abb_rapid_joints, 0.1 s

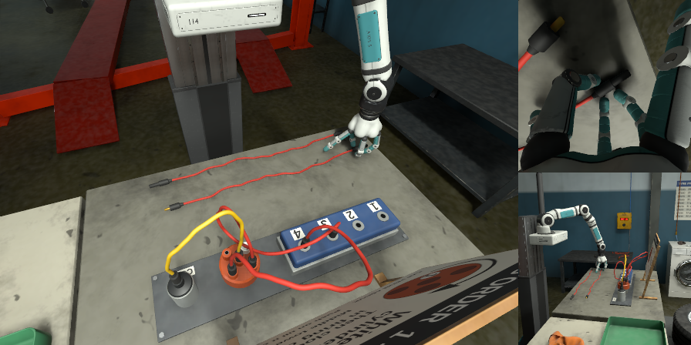R joints -47 71 84 12 21 34, 437 433 16, -1 10 -99, 100 4 0, 31, tips 0 -24 147, 112 -37 129, 14 19 147, -14 18 146, -113 -37 129. Torso joints 894. Base. Camera 930 -163 637, -61 26 -75, 36 93 2
MoveAbsJ [-47.1,71.3,83.7,11.9,21.2,34.0], vmax, fine, tool0;
g_MoveTo 31.0;
Set_thumb [0.0,-23.9,146.6];
Set_index [112.4,-37.1,129.5];
Set_middle [14.0,19.0,146.8];
Set_ring [-13.9,18.3,146.2];
Set_little [-112.8,-36.7,128.8];
Set_torso [894.0];
Set_base [0.0,0.0,0.0];

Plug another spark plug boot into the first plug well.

MoveAbsJ [-47.1,71.5,83.6,12.2,21.2,33.6], vmax, fine, tool0;
g_MoveTo 22.0;
Set_thumb [0.0,-18.8,146.6];
Set_index [113.0,-37.0,128.8];
Set_middle [10.9,14.9,146.8];
Set_ring [-10.9,15.3,146.2];
Set_little [-112.9,-36.7,128.7];
Set_base [-0.1,0.0,0.0];
